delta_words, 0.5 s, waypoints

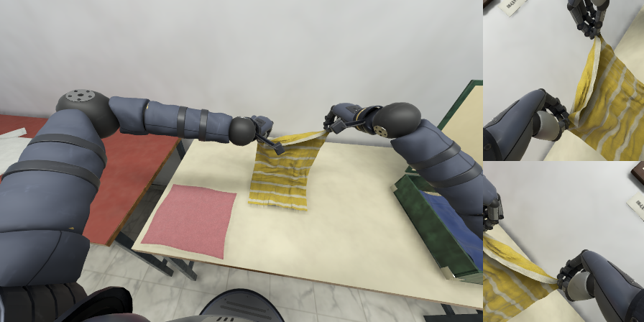R 302 315 470, 5 91 42, -13 -41 90, 0, tips 17 46 121, 21 57 126, 4 53 124, -13 50 122, -28 52 110. L 80 373 489, 6 91 41, -54 38 -75, 0, tips 16 -45 121, 20 -58 124, 4 -59 125, -13 -55 122, -27 -57 109. Base. Head 10 45. Camera 615, 0 71 71, 100 0 0

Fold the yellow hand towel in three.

R right 6 down 40 away 47 tipaway 0t501516493i499484494m500497498r500500500l500500500 L right 5 down 40 away 43 tipaway 0t501490496i500508497m500503499r500499500l500500500
